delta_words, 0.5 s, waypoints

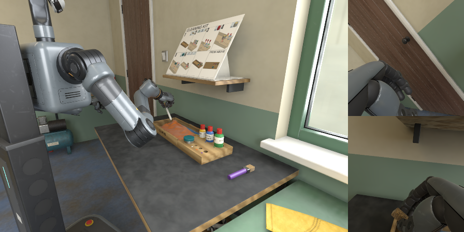R -53 270 1116, -7 82 57, 92 -17 36, 6, tips 17 35 123, 24 58 124, 6 57 124, -13 42 57. L -493 324 1233, 12 86 49, -21 50 -84, 25, tips 17 -26 123, 25 -67 124, 6 -67 124, -14 -67 121. Camera 417, 0 29 96, 100 1 0

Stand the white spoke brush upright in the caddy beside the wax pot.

R right 41 up 32 near 187 tipaway 28 cw 7 tipleft 16 close 6t503520492i499491497m500490495r500499501 L right 0 close 1t500500500i501499500m500500500r500500500
